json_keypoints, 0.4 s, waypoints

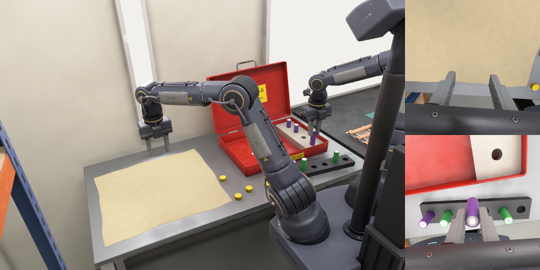R 362 -122 152, 0 0 -100, -8 -100 0, 20. L 422 515 225, 0 0 -100, -1 -100 0, 50. Base. Camera -533 676 826, 82 -28 -50, -37 -93 -8
{"right": {"points": [362.9, -122.9, 272.0, 364.1, -102.5, 152.1, 360.9, -142.2, 151.9]}, "left": {"points": [422.1, 515.0, 344.7, 421.7, 479.3, 224.9, 422.5, 549.8, 224.6]}, "base": [0.0, 0.0, 0.000]}

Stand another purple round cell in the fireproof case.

{"right": {"points": [496.8, -188.5, 266.8, 497.2, -178.5, 146.8, 497.2, -198.5, 146.9]}, "left": {"points": [421.6, 514.8, 345.1, 421.2, 479.2, 225.2, 421.9, 549.7, 224.9]}, "base": [0.0, -0.1, 0.000]}
